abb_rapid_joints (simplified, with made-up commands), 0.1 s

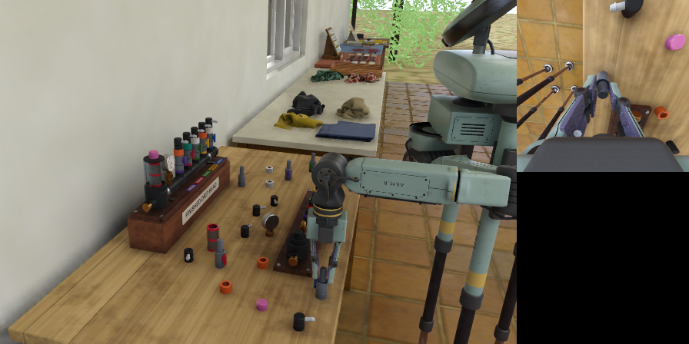R joints -109 103 84 122 76 88 80, 503 290 870, -1 0 -100, 100 -6 -1, 21. Torso joints 618. Base. Camera 559 1189 1459, 10 -93 -36, -99 -12 2
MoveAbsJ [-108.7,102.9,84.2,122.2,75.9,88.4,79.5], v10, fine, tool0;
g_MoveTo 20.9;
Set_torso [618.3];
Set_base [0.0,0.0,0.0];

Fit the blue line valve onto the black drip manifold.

MoveAbsJ [-108.8,102.8,84.2,122.3,76.0,88.4,79.5], v10, fine, tool0;
g_MoveTo 6.3;
Set_base [0.0,0.2,0.0];
